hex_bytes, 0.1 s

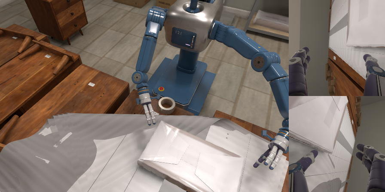R 29 841 531, 22 52 -82, 7 -85 -52, 93, tips 0 -56 146, 12 55 146, -12 55 146. L 505 823 305, -69 35 -63, 18 93 32, 126, tips 0 75 145, 12 -74 147, -12 -74 147. Camera 1056, 0 77 64, 100 0 0

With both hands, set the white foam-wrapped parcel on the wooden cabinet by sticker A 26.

7F978384B80080080041F8008008008008008008008008007EA88B82B800800800000800800800800800800800800800
